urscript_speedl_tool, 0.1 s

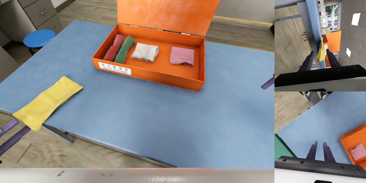R 355 265 194, 0 100 0, -55 0 84, 26. L -443 472 170, 56 4 83, 2 -100 3, 54. Base. Head 0 55. Camera 462, 0 82 57, 100 0 0

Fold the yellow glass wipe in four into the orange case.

speedl(in_tool([0.000, 0.000, 0.000, 0.00, 0.00, 0.00]), a=5) # right
rq_move(204) # right
speedl(in_tool([0.003, 0.003, 0.036, 0.00, 0.00, 0.00]), a=5) # left
rq_move(148) # left
set_base([0.000, 0.000, 0.00])
set_head([0.00, 0.00])
